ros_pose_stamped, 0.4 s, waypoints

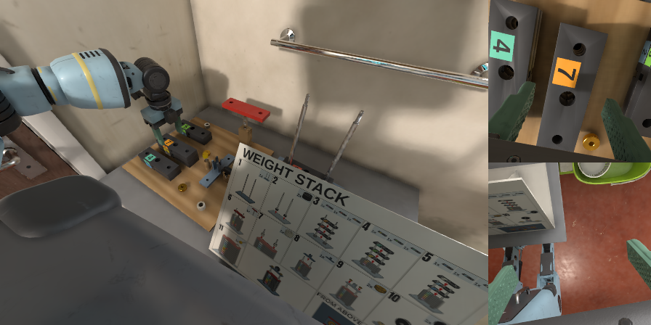R 279 -292 368, 0 0 -100, 0 -100 0, 110. L 502 490 102, 1 8 -100, 99 -14 0, 68. Base. Head 27 48. Camera 172 35 516, 60 30 -74, 45 -89 0
right_pose: {position: {x: 0.2793, y: -0.2923, z: 0.3679}, orientation: {x: -1.000, y: 0.000, z: 0.002, w: 0.002}}
right_gripper: {position: 0.1100}
left_pose: {position: {x: 0.5019, y: 0.4901, z: 0.1020}, orientation: {x: -0.753, y: -0.657, z: -0.029, w: 0.028}}
left_gripper: {position: 0.0679}
base: {forward: 0.0000, left: 0.0000, turn_left: 0.000}
head: {pan: 0.471, tilt: 0.838}

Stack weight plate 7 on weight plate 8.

right_pose: {position: {x: 0.2791, y: -0.2926, z: 0.3674}, orientation: {x: -1.000, y: 0.001, z: 0.000, w: 0.000}}
left_pose: {position: {x: 0.5037, y: 0.4910, z: 0.0620}, orientation: {x: -0.753, y: -0.657, z: -0.029, w: 0.028}}
base: {forward: 0.0000, left: 0.0001, turn_left: 0.000}
